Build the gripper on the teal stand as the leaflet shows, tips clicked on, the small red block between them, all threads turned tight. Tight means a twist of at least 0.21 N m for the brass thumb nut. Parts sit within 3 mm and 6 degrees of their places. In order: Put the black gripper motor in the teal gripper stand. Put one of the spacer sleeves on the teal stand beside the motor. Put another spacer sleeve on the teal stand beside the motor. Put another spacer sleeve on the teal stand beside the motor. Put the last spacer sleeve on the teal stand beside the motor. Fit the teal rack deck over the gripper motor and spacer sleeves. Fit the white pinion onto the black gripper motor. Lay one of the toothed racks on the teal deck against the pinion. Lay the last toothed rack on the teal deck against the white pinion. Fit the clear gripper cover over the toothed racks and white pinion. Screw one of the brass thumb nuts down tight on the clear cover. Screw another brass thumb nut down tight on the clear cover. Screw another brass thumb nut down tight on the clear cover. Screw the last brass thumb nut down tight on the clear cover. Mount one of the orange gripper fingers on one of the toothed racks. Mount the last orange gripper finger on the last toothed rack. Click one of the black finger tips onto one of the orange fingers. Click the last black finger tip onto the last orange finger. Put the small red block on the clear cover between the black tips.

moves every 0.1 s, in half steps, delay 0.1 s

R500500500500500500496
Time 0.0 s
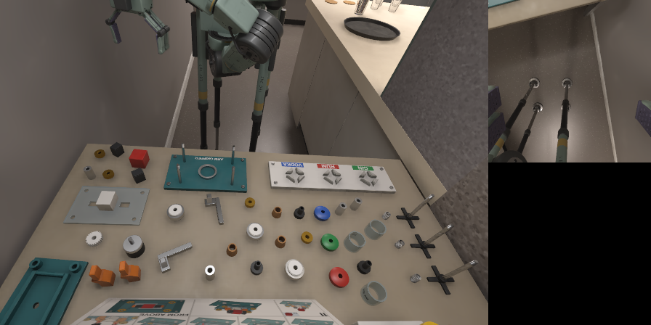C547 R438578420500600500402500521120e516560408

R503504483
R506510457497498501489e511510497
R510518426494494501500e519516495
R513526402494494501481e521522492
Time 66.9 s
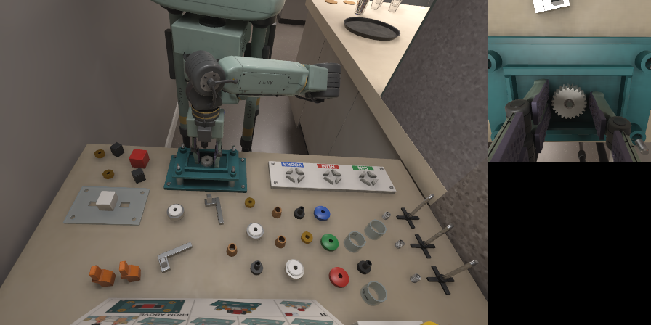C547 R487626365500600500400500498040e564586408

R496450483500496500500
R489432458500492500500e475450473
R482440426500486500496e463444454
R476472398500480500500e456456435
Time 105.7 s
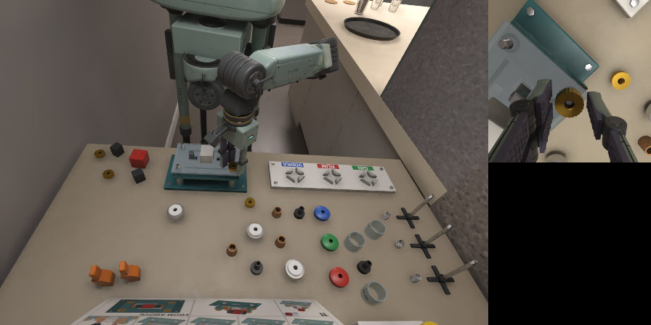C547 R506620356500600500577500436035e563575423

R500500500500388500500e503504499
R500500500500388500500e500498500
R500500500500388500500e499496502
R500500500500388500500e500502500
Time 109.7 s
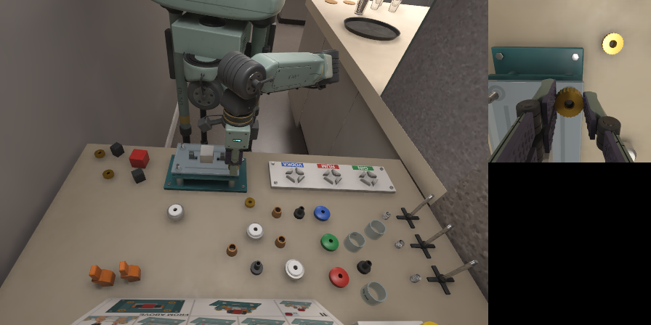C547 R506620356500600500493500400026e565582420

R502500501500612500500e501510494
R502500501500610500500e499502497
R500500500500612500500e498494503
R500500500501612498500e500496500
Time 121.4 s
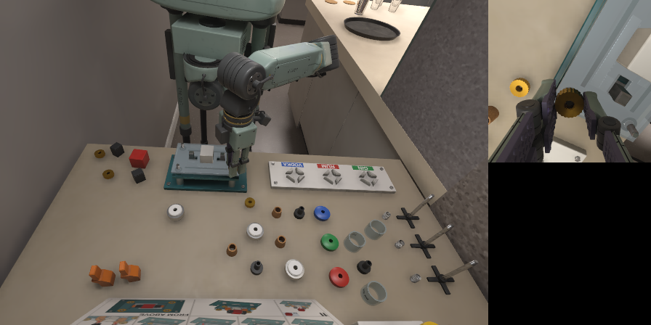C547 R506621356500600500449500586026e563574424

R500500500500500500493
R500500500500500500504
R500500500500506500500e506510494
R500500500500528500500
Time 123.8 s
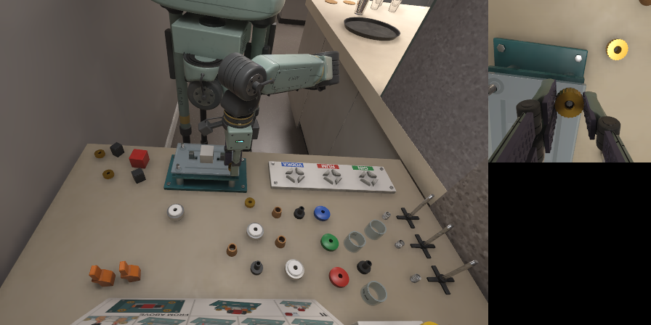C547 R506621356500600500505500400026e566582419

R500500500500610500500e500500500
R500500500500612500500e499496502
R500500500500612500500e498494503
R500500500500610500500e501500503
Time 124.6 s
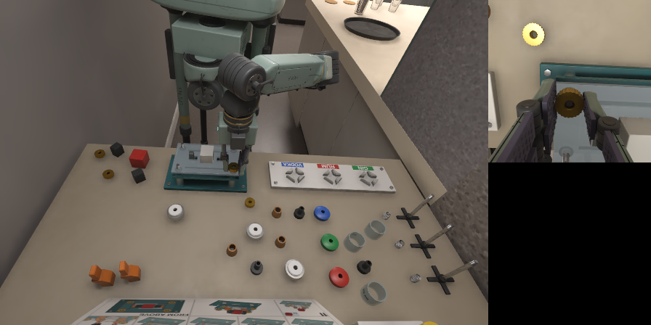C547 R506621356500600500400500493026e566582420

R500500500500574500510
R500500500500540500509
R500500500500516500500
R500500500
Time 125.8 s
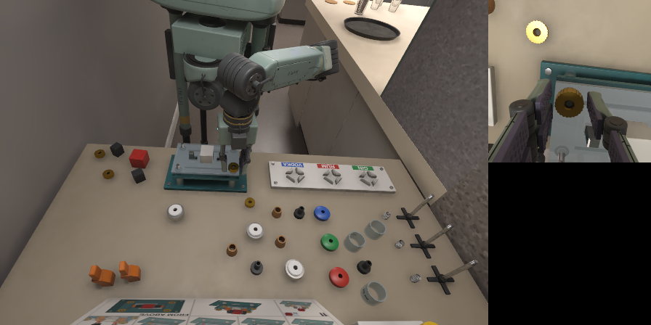C547 R506621356500600500403500475035e563576423

R500500500500384500500e502502501
R500500500498382499500e503504499
R500500500500382500500e503506499
R500500500500384500500e500496504
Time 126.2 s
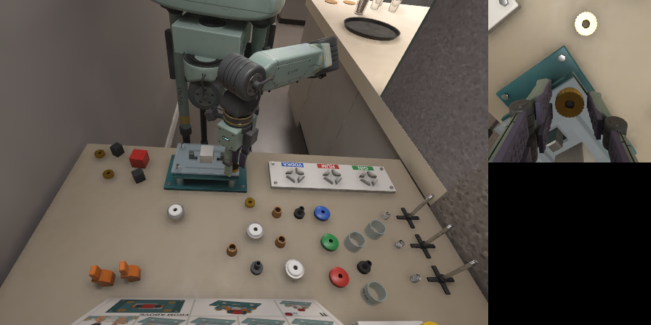C547 R506621356500600500455500411035e563575424

R500500500500382500500e498494503
R500500500500384500500e501502498
R500500500500382500500e503506499
R500500500500384500500e501504498
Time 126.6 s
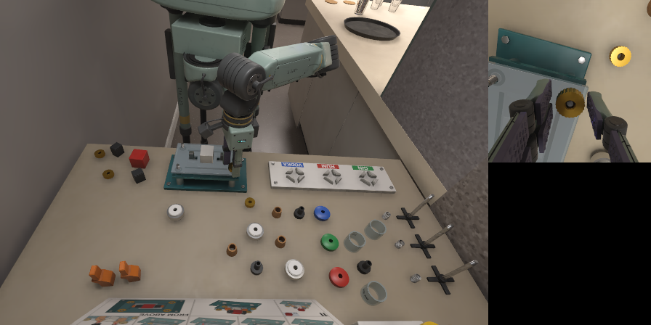C547 R506621356500600500538500407035e563575424

R500500500500382500500e498494503
R500500500500382500500e499496502
R500500500500384500500e501504498
R500500500500384500500e504512493
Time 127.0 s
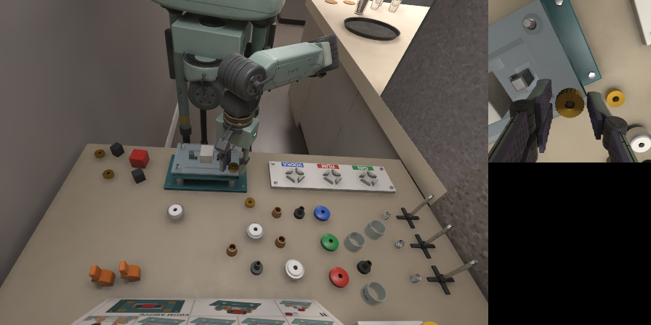C547 R506621356500600500595500469035e563574424

R500500500500386500500e500500500
R500500500500386500500e499496502
R500500500500384500500e499498502
R500500500500384500500e501502498
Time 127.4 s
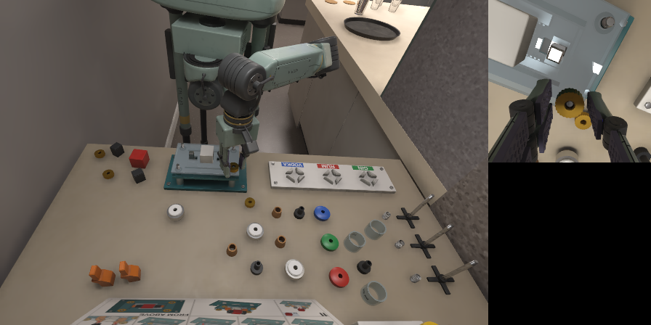C547 R506621356500600500591500542035e563575424

R500500500500388500486e499498502
R500500500500402500500e502506497
R500500500500422500500e502506497
R500500500500456500500
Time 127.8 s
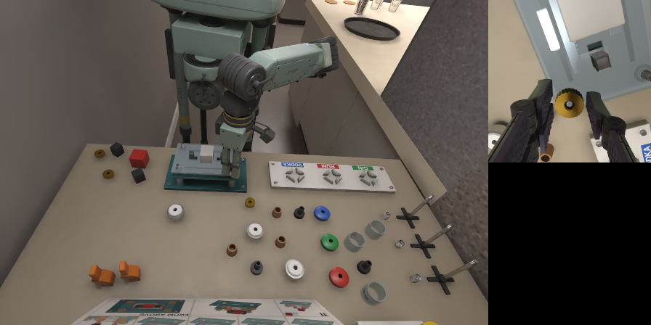C547 R506621356500600500523500597031e563575424

hold
hold
R500500500500500500493
R500500500500500500504
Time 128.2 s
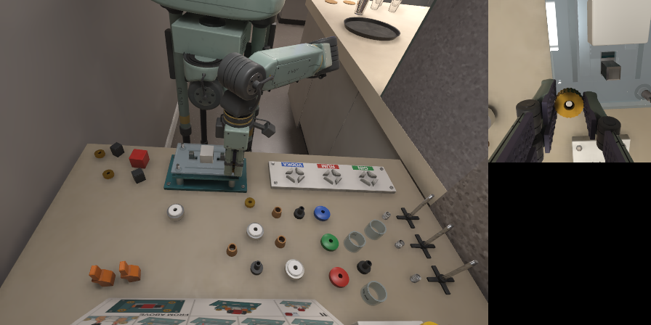C547 R506621356500600500503500600026e563575424

hold
hold
R500500500500528500500
R500500500500558500500
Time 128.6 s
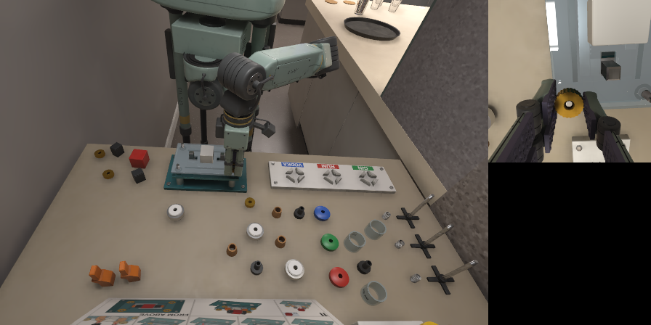C547 R506621356500600500505500600026e563575424

R500500500500586500500
R500500500500602500500e510534480
R500500500500612500500e500506493
R500500500500612500500e498494503
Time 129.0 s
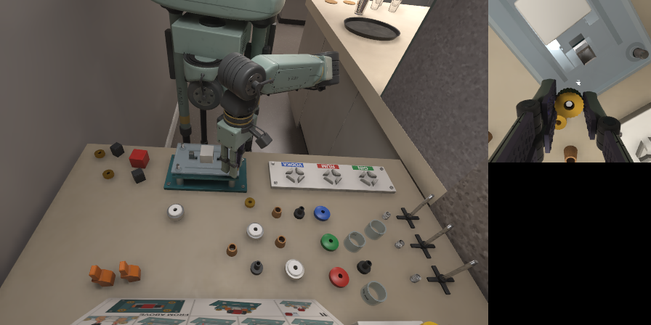C547 R506621356500600500566500576026e566583420

R500500500500612500500e499498502
R500500500500612500500e499502497
R500500500500612500500e498498499
R500500500500614500500e498492503
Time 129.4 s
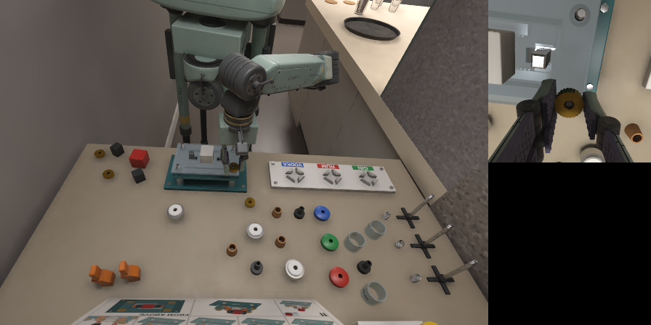C547 R506621356500600500600500503026e566582420

R500500500500612500500e498498499
R500500500500610500500e499500497
R500500500500612500500e497496501
R499500502500612500500e500504496
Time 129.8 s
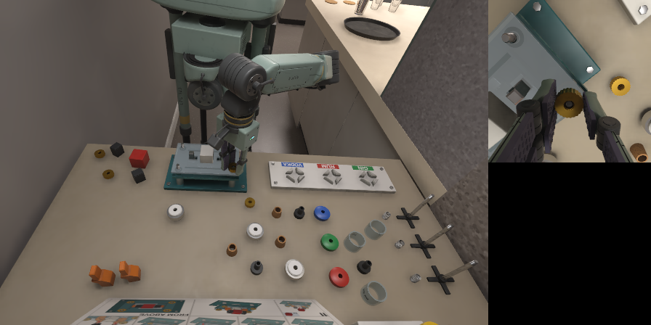C547 R506621356500600500570500428026e566582420

R499500502500612500500e501508494
R499500502500612500500e500500500
R500500500500612500500e498494503
R500500500500612500500e500500500
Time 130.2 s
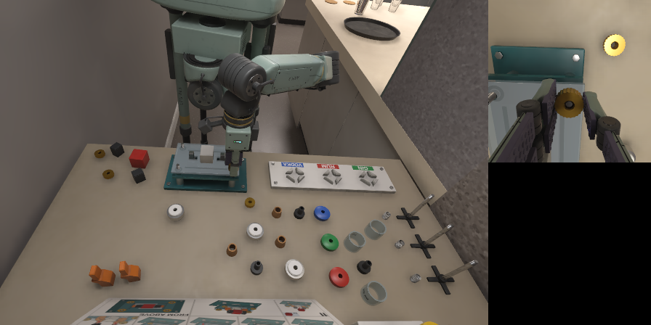C547 R506621356500600500496500400026e566582420

R500500500500614500500e501502498
R500500500498606499500e500494504
R500500500500584500500e501498503
R500500500500554500500
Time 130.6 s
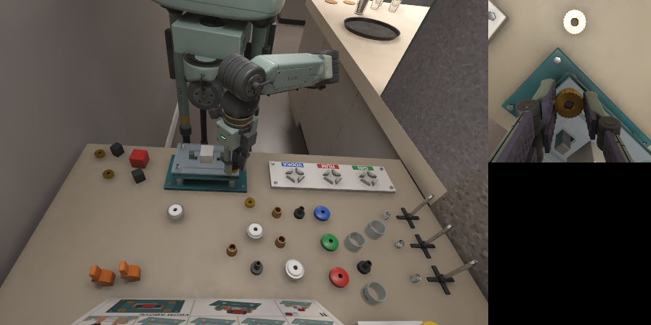C547 R506621356500600500426500433027e565582420

R500498500500540500500e500500500
R500498500500538500500e498486508
R500500500500538500500
R502498501500542500500e501506498
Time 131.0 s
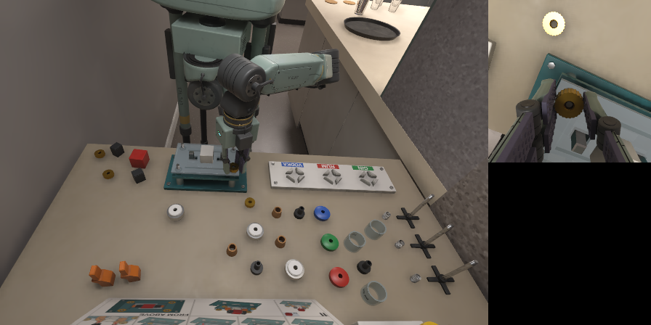C547 R506621356500600500409500458027e565581420

R500498500500568500500e501504498
R500498500500592500500e501502498
R500500500500592500500e503504499
R500500500500576500500
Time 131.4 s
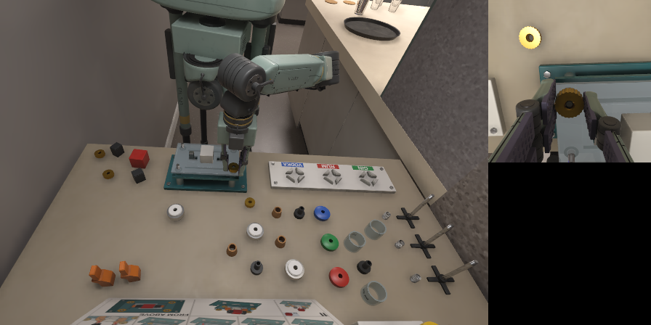C547 R506621356500600500401500510027e566582419

R500498500500542500500
R500500500500514500500
hold
hold
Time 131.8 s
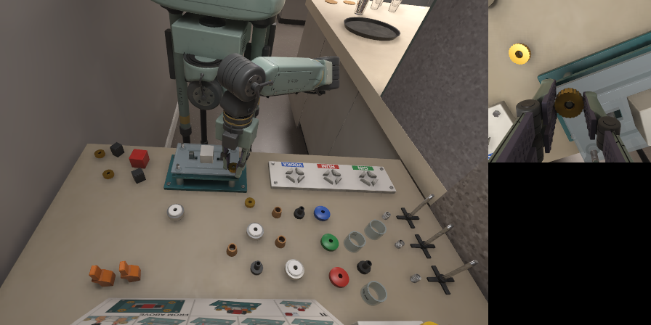C547 R506621356500600500407500536026e566585418

R500498500500476500510e497482512
R500498500500448500509
R500498500500422500500e487452529
R500500500499406502500
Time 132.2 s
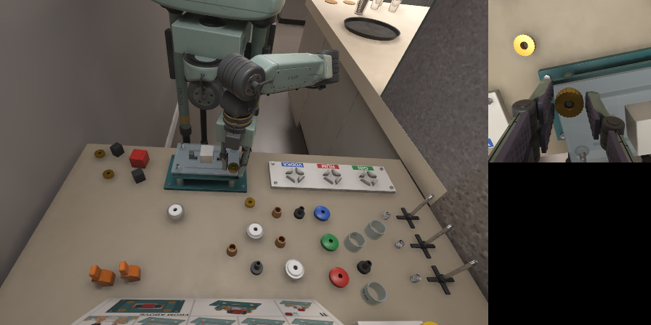C547 R505621356500600500401500512035e565582420

R500500500500398500500e491472518
R500500500500398500500e498494503
R501500498500396500500e501500503
R502500501500400500486e501502503
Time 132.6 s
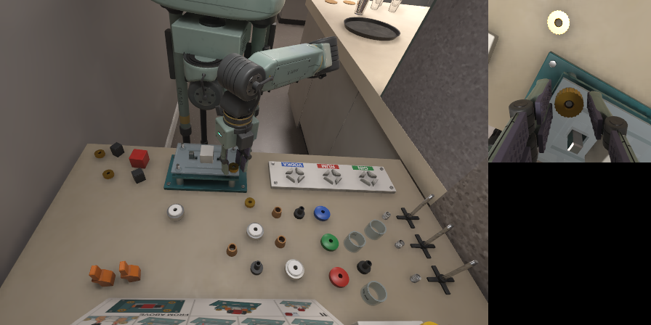C547 R506621356500600500420500440035e563575423

R500500500500416500500e500494504
R500500500500432500500e504506498
R500500500500462500500
R500500500500486500500
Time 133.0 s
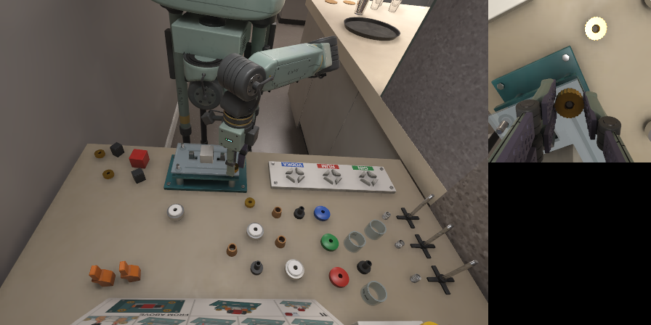C547 R506621356500600500465500406027e563575424

hold
R500500500500500500493
R500500500500506500504
R500500500500526500500
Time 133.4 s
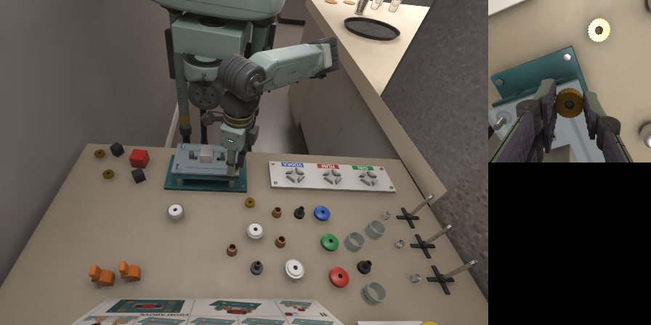C547 R506621356500600500467500406026e563575423

R500500500500552500500
R500498500499578502500e514544478
R500500500499590502500e507526488
R500498500500574500500
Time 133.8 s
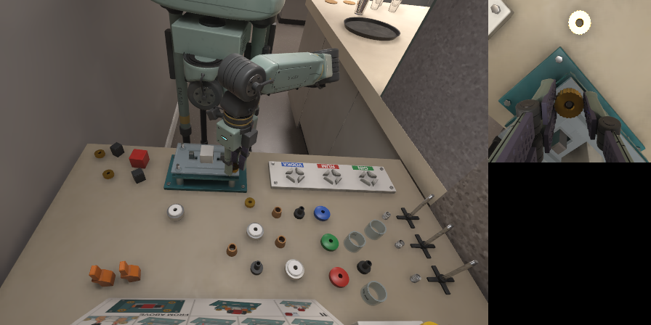C547 R506621356500600500431500428027e565581420

R500498500500550500500e502510492
R500500500500538500500e500500500
R500498500500536500500e496484510
R500498500500536500500
